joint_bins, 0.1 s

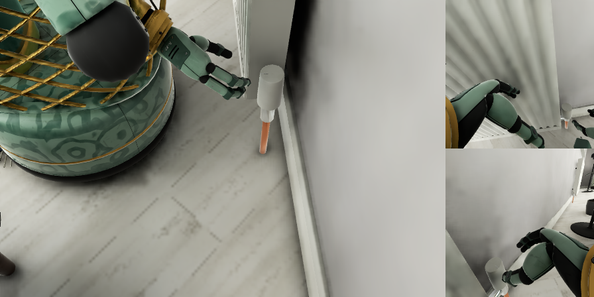R joints 37 34 63 111 -24 110 17, 323 -164 296, 74 24 -62, 30 -95 -1, 52, tips 12 7 104, 18 71 105, 3 72 106. L joints 122 -5 67 143 63 84 2, 289 -15 482, 11 -36 -93, -93 -36 3, 81, tips 13 10 103, 18 -89 104, 3 -89 105. Torso joints 231. Camera 289 -577 766, 1 50 -86, 100 -6 -2

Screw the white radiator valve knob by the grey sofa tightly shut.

128 131 125 137 125 135 127 167 128 128 128 128 128 128 128 128 128 128 128 128 128 128 128 128 255 128 128 128 128 128 128 128 128 128 128
